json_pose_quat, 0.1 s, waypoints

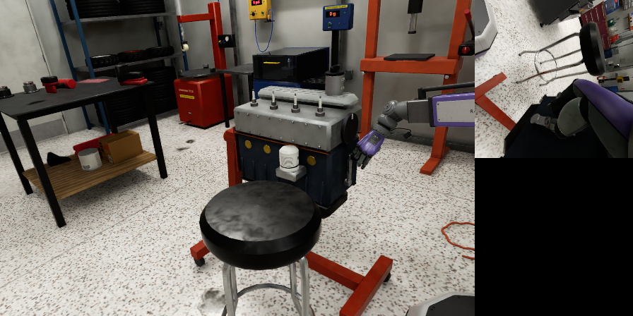R 124 -567 721, 5 -44 -90, 89 42 -16, 10, tips 15 35 122, 23 61 122, 6 60 123, -9 31 78, -18 32 70. Camera 941 360 1300, -28 -87 -40, -94 34 -9
{"arm": {"position": [0.124, -0.567, 0.721], "rotation": [0.139, 0.506, 0.832, -0.182], "gripper": 0.010, "thumb": [0.015, 0.035, 0.122], "index": [0.023, 0.061, 0.122], "middle": [0.006, 0.060, 0.123], "ring": [-0.009, 0.031, 0.078], "little": [-0.018, 0.032, 0.070]}}

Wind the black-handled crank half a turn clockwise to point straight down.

{"arm": {"position": [0.107, -0.578, 0.717], "gripper": 0.000, "index": [0.023, 0.060, 0.123], "ring": [-0.008, 0.031, 0.077], "little": [-0.018, 0.033, 0.070]}}
